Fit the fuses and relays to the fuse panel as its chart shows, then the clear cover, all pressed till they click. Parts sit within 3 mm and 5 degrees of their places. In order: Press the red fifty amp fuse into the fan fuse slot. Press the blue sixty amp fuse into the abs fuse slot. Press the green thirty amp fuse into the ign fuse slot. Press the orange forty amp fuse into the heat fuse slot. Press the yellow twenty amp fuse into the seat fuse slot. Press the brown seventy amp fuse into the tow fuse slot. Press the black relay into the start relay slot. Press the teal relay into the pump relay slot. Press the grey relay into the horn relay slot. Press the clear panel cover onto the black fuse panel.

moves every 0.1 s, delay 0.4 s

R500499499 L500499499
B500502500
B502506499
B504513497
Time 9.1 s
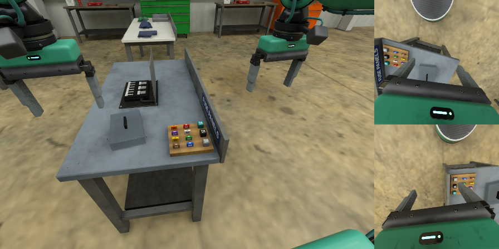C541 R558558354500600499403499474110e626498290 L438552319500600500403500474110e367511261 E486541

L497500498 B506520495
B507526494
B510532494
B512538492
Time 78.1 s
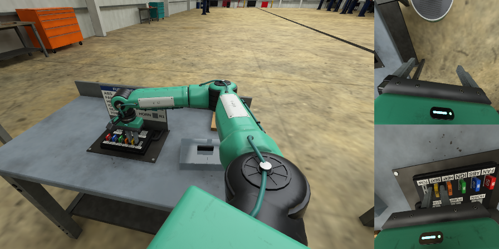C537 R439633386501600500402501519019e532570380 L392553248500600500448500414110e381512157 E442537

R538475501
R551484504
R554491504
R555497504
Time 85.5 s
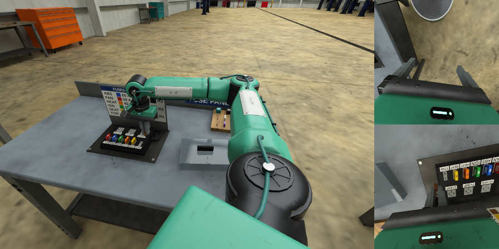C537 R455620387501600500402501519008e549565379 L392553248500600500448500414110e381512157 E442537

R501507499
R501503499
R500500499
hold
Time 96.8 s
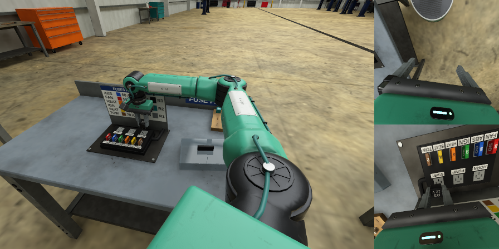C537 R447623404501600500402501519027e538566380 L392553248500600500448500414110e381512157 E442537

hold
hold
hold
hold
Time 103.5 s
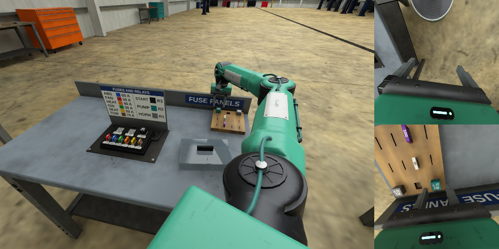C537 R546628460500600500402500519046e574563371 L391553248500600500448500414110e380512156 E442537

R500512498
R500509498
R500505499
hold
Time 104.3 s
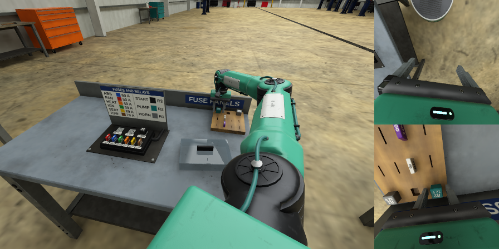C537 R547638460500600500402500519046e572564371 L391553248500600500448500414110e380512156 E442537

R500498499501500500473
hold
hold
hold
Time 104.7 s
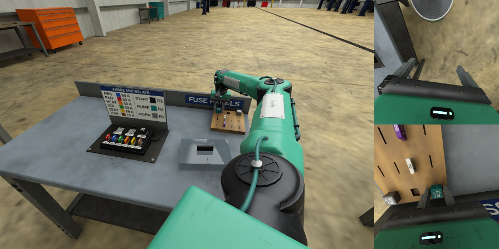C537 R547638459500600499402501519027e572564371 L391553248500600500448500414110e380512156 E442537

hold
hold
hold
R501498498
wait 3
R500484499
R499469496
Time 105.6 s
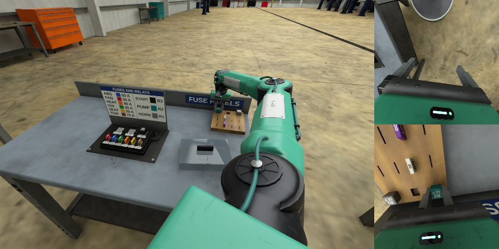C537 R547638460500600500402500519027e573564371 L391553248500600500448500414110e380512156 E442537

R494459486
R487457474
R479466462
R474478454
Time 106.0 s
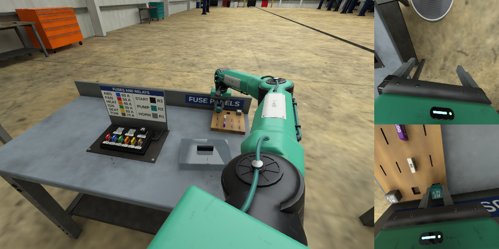C537 R547634459501600500402501519027e573564371 L391553248500600500448500414110e380512156 E442537

R472490449e524497485
R471496448e519498487
R470499448e516499488
R470499447e513499490
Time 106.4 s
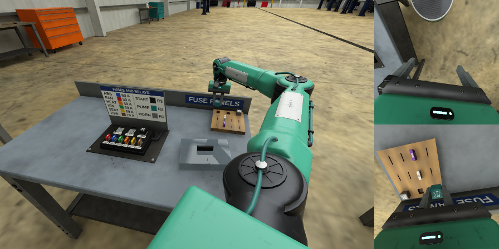C537 R540620448501600501402501519027e583560366 L391553248500600500448500414110e380512156 E442537

R471499447
R470499447
R470500448
R468500449
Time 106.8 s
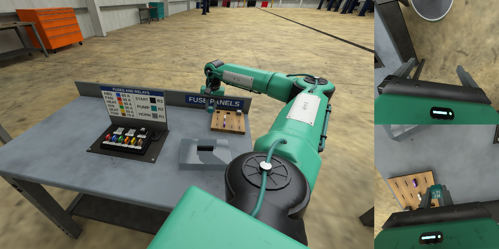C537 R529618428501600501402501519027e592558359 L391553248500600500448500414110e380512157 E442537

R464500452
R460500458
R453500468
R447499477499500501500
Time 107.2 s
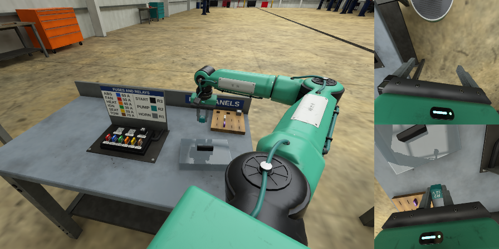C537 R517618406501600501402501519027e596557357 L391553248500600500448500414110e380512157 E442537

R444499491
R444499502
R444498510
R445498515e446508524
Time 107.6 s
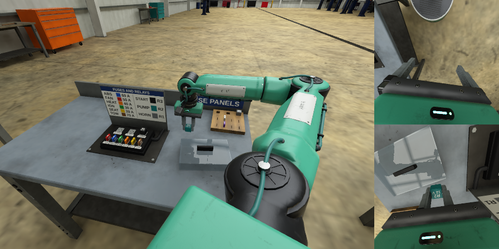C537 R499618391501600501402501519027e590558361 L391553248500600500448500414110e380512157 E442537

R445498517e444506520
R445498518e441504517
R446499517
R445499517
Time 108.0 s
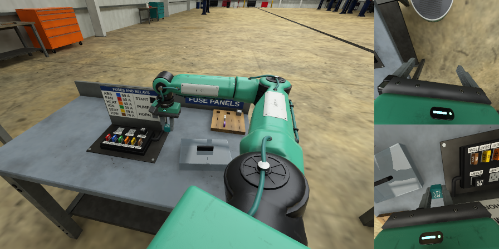C537 R476618392500600499402500519027e570563373 L391553248500600500448500414110e381512157 E442537

R446502517
R448505517
R459511514
R471516510
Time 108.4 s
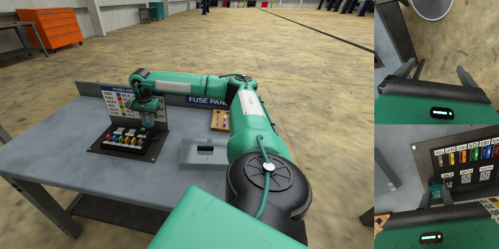C537 R453618400500600499402501519027e547565379 L392553248500600500448500414110e381512157 E442537

R486517505
R496515501
R501511499
R501508499
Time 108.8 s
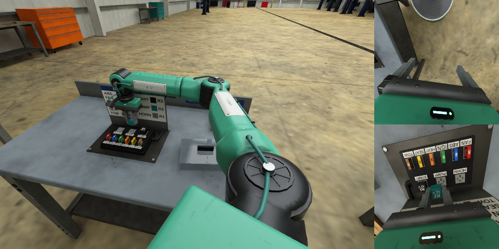C537 R433622406501600499402501519027e525567380 L392553248500600500448500414110e381512157 E442537

hold
R500500499
hold
hold
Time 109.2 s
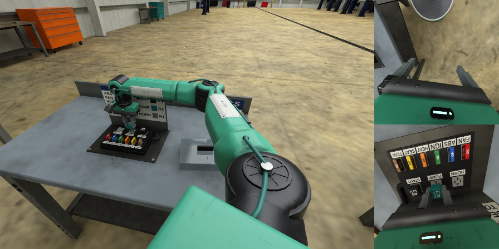C537 R431628407500600500402500519027e521570380 L392553248500600500448500414110e381512157 E442537

R501502498
R500505497
R500508498
R500508498
R501508499
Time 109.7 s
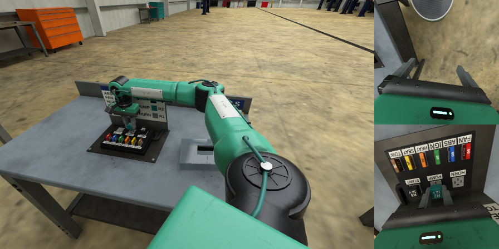C537 R431629407500600500402500519027e521570380 L392553248500600500448500414110e381512157 E442537

R501511498
R500514498
R500515498
R500519498
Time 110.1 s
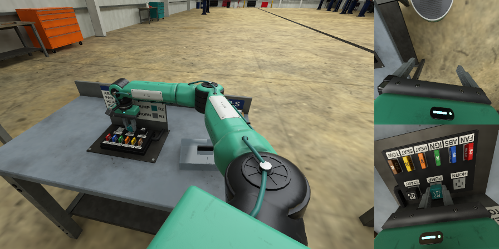C537 R431632407500600500402500519027e521571380 L392553248500600500448500414110e381512157 E442537

R500522498
hold
hold
hold
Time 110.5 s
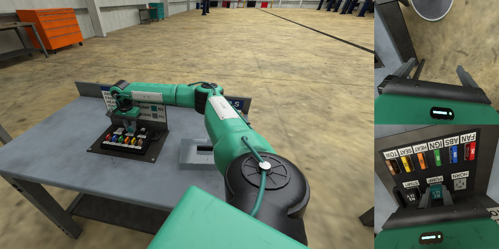C537 R430633408500600501402499519027e520572380 L391553248500600501448500414110e380512158 E442537

R501509498
R501501498499500500510
R500499498
hold
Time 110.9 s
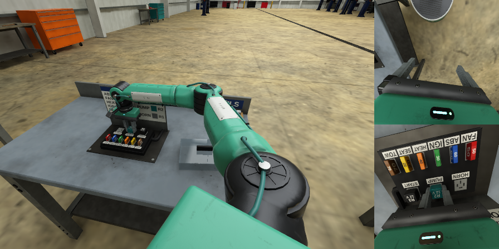C537 R430634408500600501402500519027e519573381 L391553249500600501448501414110e380512158 E442537

R502494498
R502493498
R502484499
R505474497
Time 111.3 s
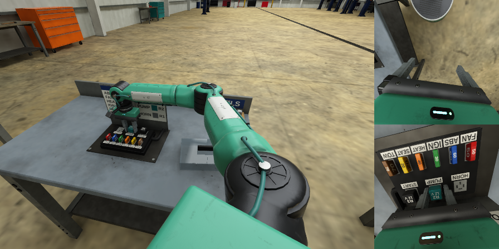C537 R431635406501600500402501519037e520572379 L392553248500600500448500414110e381512156 E442537

R522470491
R540474484
R552483481e551490500
R555492480
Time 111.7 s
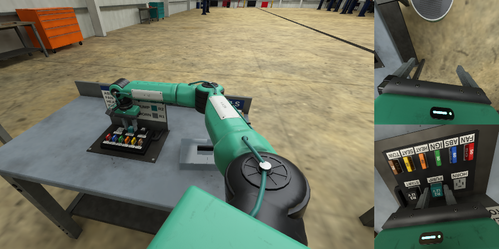C537 R431630407500600500402500519037e521571380 L392553248500600500448500414110e381512157 E442537

R556498480
R555500479
R556500479
R556499480
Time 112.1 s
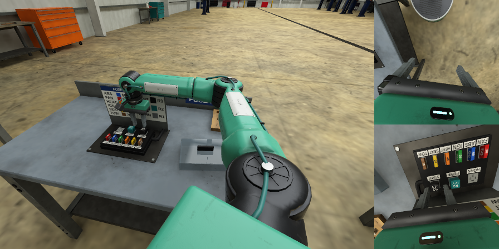C537 R447621401500600500402500519037e536567380 L392553248500600500448500414110e381512157 E442537

R557499485
R558500491499500499503
R558500499
R557499507
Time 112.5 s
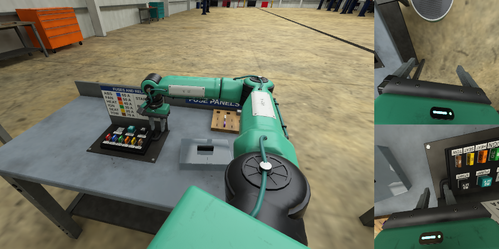C537 R470621393500600500402500519037e560565376 L392553248500600500448500414110e381512157 E442537

R554499516500500500500
R553499522500500500503e532495477
R550499529
R546499533
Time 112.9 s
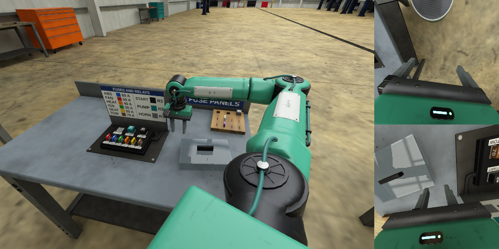C537 R494621392500600500402500519040e581560367 L391553248500600500448500414110e381512157 E442537

R545499535
R544499535
R545498536
R545499535501500500503e504500496
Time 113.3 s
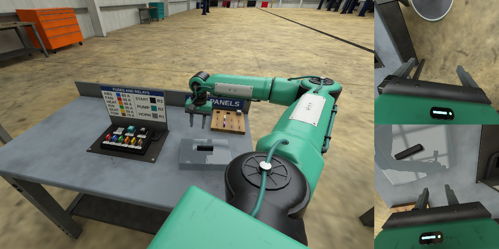C537 R515621403500600499402500519043e595558357 L391553248500600500448500414110e380512157 E442537

R546499535e503502497
R545499535e500503500
R545498536
R544499536
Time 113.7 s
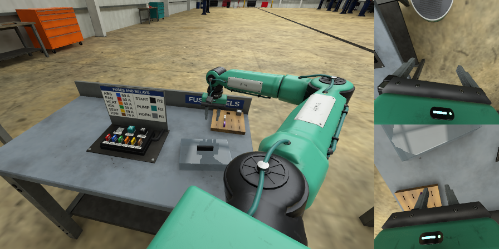C537 R533621418500600499402500519043e599556353 L391553248500600500448500414110e380512157 E442537

R544499535
R545500535
R544503535
R542507533501500499500
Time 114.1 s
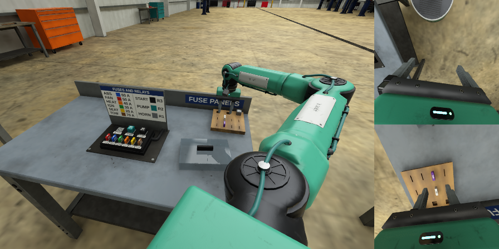C537 R552621434499600499402500519046e599556353 L391553248500600501448500414110e380512157 E442537

R530513524
R516516513
R506511505
R502503500
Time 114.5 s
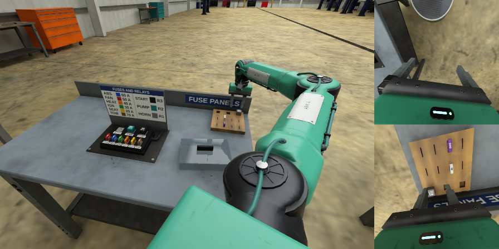C537 R570622449499600499402499519046e594557358 L391553248500600501448500414110e380512157 E442537

hold
hold
hold
hold
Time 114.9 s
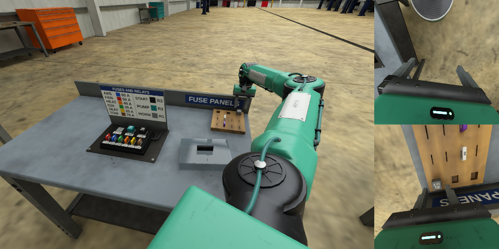C537 R576627454500600500402500519046e588559362 L391553248500600500448500414110e380512156 E442537

R499500499
hold
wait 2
R501506498
R501514497
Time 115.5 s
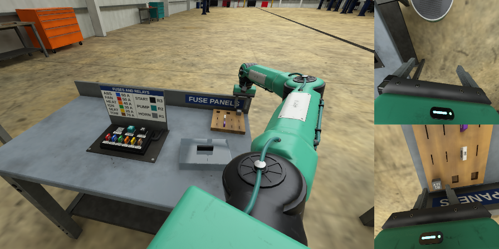C537 R576627454500600500402500519046e588559362 L391553248500600500448500414110e380512156 E442537

R501517498
R500515498
R500512499
R500509498
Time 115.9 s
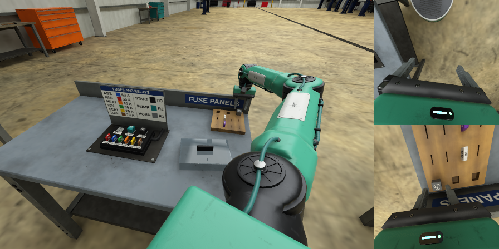C537 R576629454500600500402500519046e588559362 L391553248500600500448500414110e380512157 E442537

R500504499
hold
hold
R501499498500500500460
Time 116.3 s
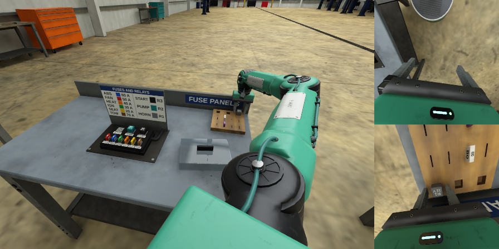C537 R576636454500600500402500519046e587559363 L391553248500600500448500414110e380512156 E442537

R501499498500500500460
R500498499500500500460
R500498499500500500473
hold
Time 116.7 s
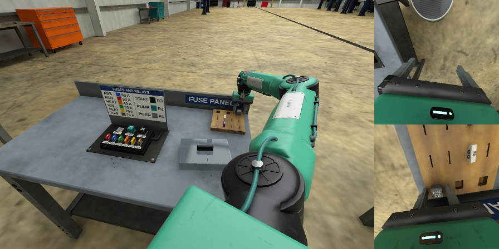C537 R576637454500600500402500519046e587559363 L391553248500600500448500414110e380512156 E442537

hold
hold
hold
R501498498
hold
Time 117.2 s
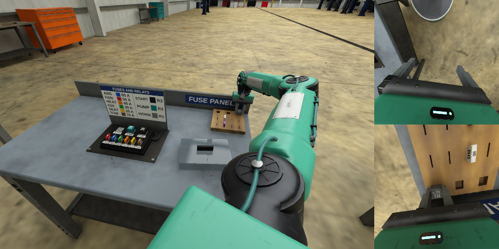C537 R576637454500600500402500519027e586559363 L391553248500600500448500414110e380512156 E442537

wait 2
R500484498
R498470497
R490460490e514497490
R480459482e517499487
R469467473e518498486
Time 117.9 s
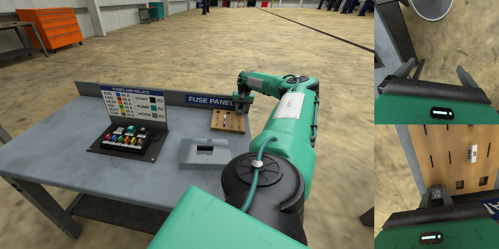C537 R577637454500600500402500519027e587559363 L391553248500600500448500414110e380512156 E442537

R462478467
R457489464
R456495464
R456499463
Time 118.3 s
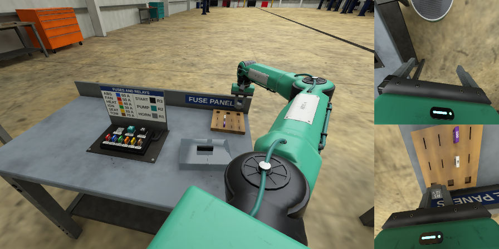C537 R571622449500600500402500519027e592558359 L391553248500600500448500414110e380512156 E442537

R456499463
R455499462e501500499
R455500462e499502501
R456500463e496502504
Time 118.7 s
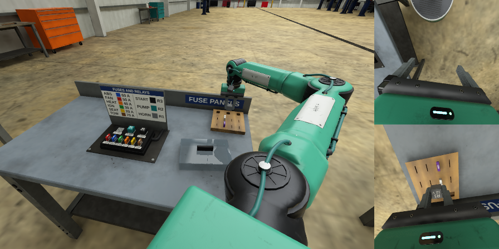C537 R554618435501600500402501519027e599556354 L391553248500600500448500414110e380512157 E442537

R456499463e493502507
R456499463e491503509
R456499463
R456499464
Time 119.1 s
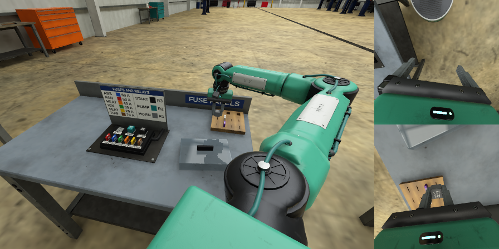C537 R536618420501600500402501519027e600555352 L391553248500600500448500414110e380512157 E442537

R455499465
R453499469
R451499474
R448499480
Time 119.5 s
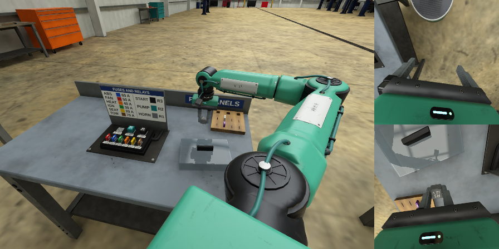C537 R517618405501600500402501519027e598556355 L391553248500600500448500414110e380512157 E442537

R447499487
R445498495
R444498502
R445498509e446507523
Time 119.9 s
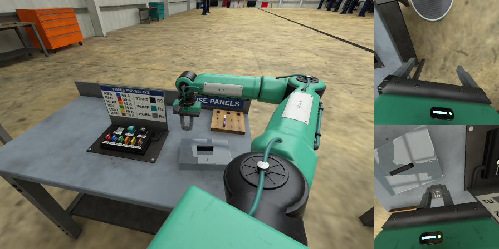C537 R498618393501600500402501519027e588558363 L391553248500600500448500414110e380512157 E442537

R447499513
R447498516
R447499516
R447498517
